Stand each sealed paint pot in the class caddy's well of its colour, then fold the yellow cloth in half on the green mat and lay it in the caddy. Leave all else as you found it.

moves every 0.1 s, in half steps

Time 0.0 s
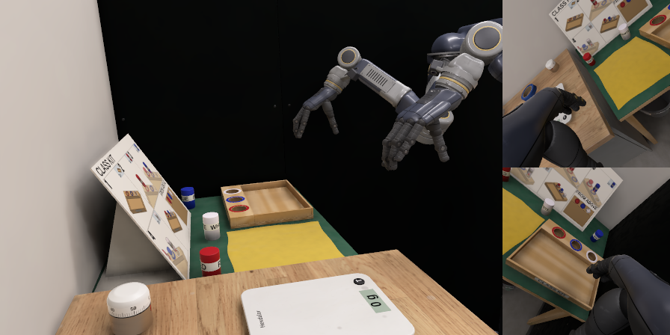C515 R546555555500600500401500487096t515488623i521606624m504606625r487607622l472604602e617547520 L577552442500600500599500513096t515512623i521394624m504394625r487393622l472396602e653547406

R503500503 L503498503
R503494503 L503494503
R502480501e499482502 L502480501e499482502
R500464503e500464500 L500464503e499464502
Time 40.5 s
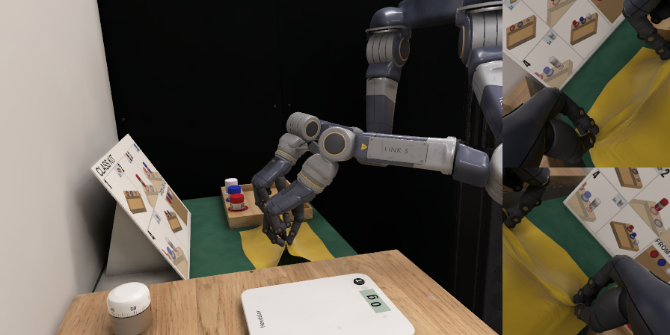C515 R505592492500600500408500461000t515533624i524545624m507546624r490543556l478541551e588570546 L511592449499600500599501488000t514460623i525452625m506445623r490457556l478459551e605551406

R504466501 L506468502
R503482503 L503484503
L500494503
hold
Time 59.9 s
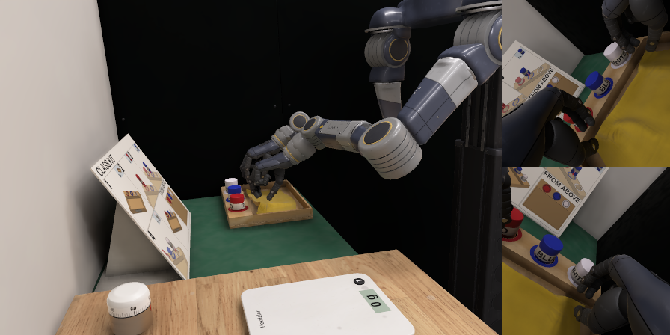C515 R495590565474596496404474490017t515531624i524563625m506563625r490540565l479539559e605572559 L502589521474597496591523466017t515469624i524437625m506437625r490459564l478460557e564545438

R543438500t500490500i500508499m500509500l500500501 L544436488t500509500i500491500m500491500r500500502
R559440498t500486500i500514500m500514500l500500501 L564438481t500514500i500487500m500486500r500500502l500500501
R574438497 L578440477
R581438498 L583442474l501500501e511498475
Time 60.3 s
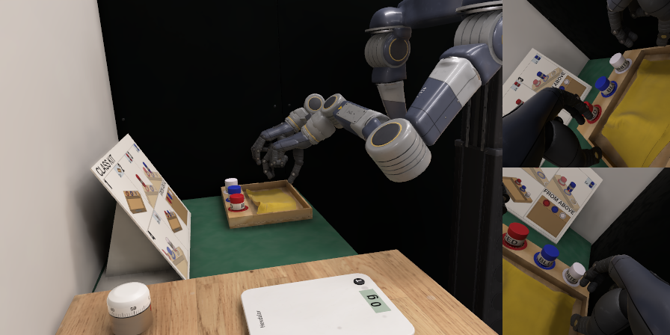C515 R509576565474596496404473490043t515518624i524576625m506576625r490540566l479539560e612572561 L517575517474596497591523466043t515482624i524424625m506424625r490460566l478461559e566544433

R579442497 L580444474t500502500i500498500e507496480
R572448496 L573448476e503498487
R554462499 L555460482e501498496
R534476500 L536474489
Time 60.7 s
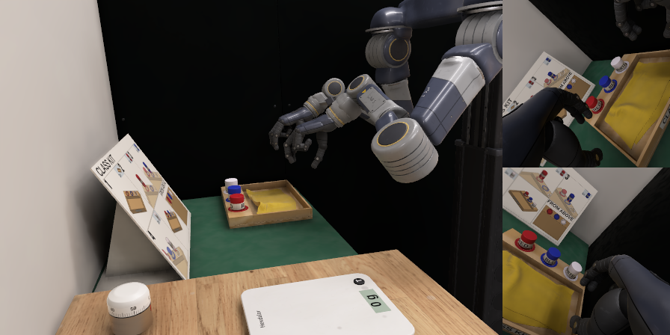C515 R522566564474596496404473490045t515517624i524577625m506577625r490540566l479539560e621570564 L531565512474596497591523466045t515483624i524423625m506423625r490460566l479461559e567544429

R516488500 L518488494
R506496500
hold
hold
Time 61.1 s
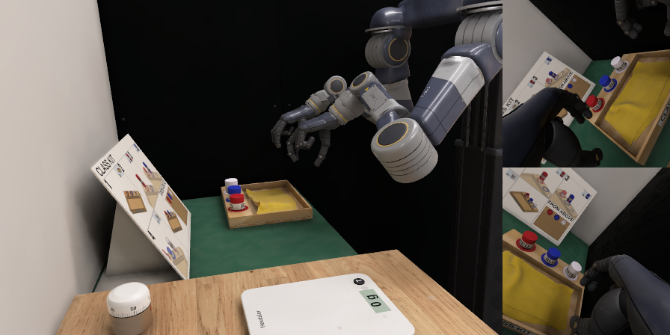C515 R523565565474596496404474490045t515517624i524577625m506577625r490540566l479539560e622569564 L532565512474597496591523466045t515483624i524423625m506423625r490459566l479461559e567544429

hold
hold
hold
L504500501
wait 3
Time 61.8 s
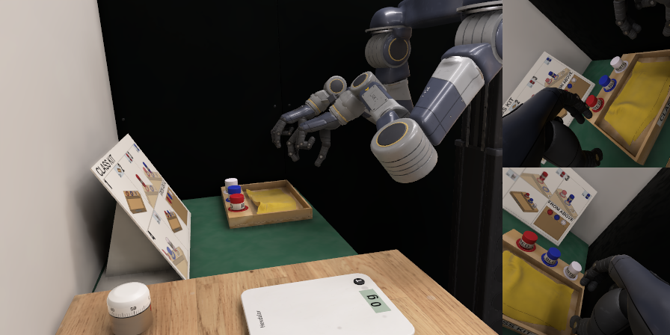C515 R523565565474596496404474490045t515517624i524577625m506577625r490540566l479539560e622569564 L532565512474597496591523466045t515483624i524423625m506423625r490459566l479461559e567544429

hold
hold
hold
hold
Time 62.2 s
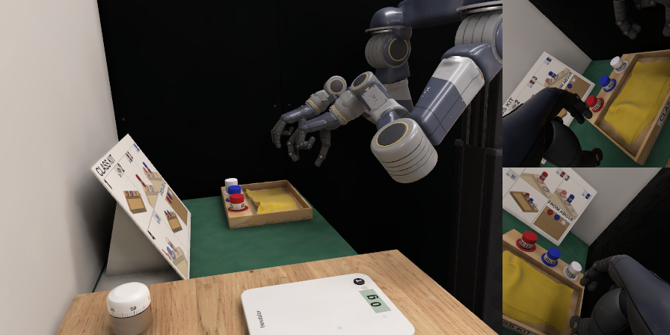C515 R523565564474596496404474490045t515517624i524577625m506577625r490540566l479539560e622569564 L532565512474597496591523466045t515483624i524423625m506423625r490459566l479461559e567544429

hold
hold
hold
hold
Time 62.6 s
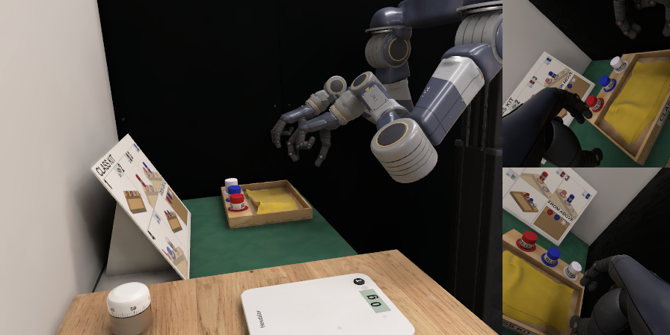C515 R523565564474596496404474490045t515517624i524577625m506577625r490540566l479539560e622569564 L532565512474597496591523466045t515483624i524423625m506423625r490459566l479461559e567544429

done
